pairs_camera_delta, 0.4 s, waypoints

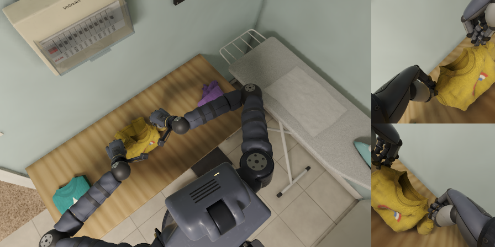R -141 5 1198, -16 26 95, -78 -63 4, 0, tips 15 40 124, 21 52 126, 2 49 126, -13 47 122, -28 49 109. L -290 120 1151, -9 21 97, 41 90 -16, 0, tips 13 -40 125, 22 -50 126, 5 -52 126, -13 -47 121, -28 -49 109. Base. Camera 1266, 0 -38 -92

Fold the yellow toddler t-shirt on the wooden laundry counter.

R: position x=+34 y=+42 z=-9 rotation rx=+1.0 ry=-2.9 rz=-3.0 thumb thumb_x=+5 thumb_y=+32 thumb_z=-17 index index_x=-2 index_y=-19 index_z=-9 middle middle_x=+3 middle_y=-10 middle_z=-5 little little_x=+0 little_y=+1 little_z=+0 | L: position x=+33 y=+41 z=-9 rotation rx=+1.8 ry=+0.8 rz=+3.7 thumb thumb_x=+6 thumb_y=-36 thumb_z=-19 index index_x=-3 index_y=+21 index_z=-10 middle middle_x=+0 middle_y=+10 middle_z=-5 ring ring_x=+0 ring_y=+0 ring_z=+0 | base forward=+0 left=+0 turn_left=+0.0
